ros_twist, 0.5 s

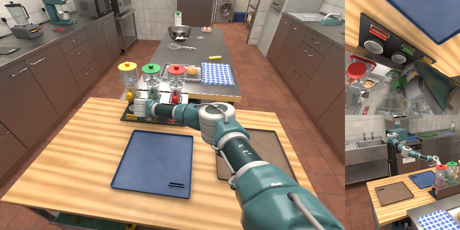R 817 -211 161, 86 -51 2, 15 22 -96, 25, tips 14 27 124, 22 66 125, 5 67 124, -10 43 56, -22 42 51. Base. Head -23 42. Camera 133 -36 677, 68 -29 -67, -39 -92 0

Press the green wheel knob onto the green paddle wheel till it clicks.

twist: {linear: {x: 0.001, y: -0.002, z: 0.002}, angular: {x: 0.00, y: 0.00, z: 0.00}}
gripper: {position: 0.031}
thumb: {thumb_x: -0.010, thumb_y: -0.072, thumb_z: 0.027}
index: {index_x: 0.003, index_y: 0.041, index_z: 0.013}
middle: {middle_x: 0.000, middle_y: 0.037, middle_z: 0.015}
ring: {ring_x: 0.000, ring_y: 0.000, ring_z: 0.000}
little: {little_x: 0.000, little_y: 0.000, little_z: 0.000}
cmd_vel: {linear: {x: 0.000, y: 0.000}, angular: {z: 0.000}}
head: {pan: 0.00, tilt: 0.00}
